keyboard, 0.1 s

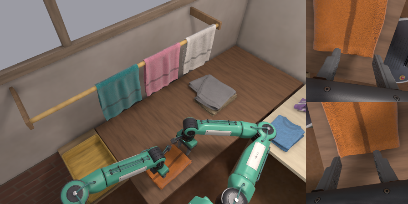R 129 1130 605, -10 99 -7, -65 -1 76, 54. L -8 1133 477, 8 99 8, 65 1 -76, 54. Base. Camera 1258, -3 76 65, 100 4 0

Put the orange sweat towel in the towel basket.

R> a7 r3 w9 l1 L> a9 r1 w10 k1
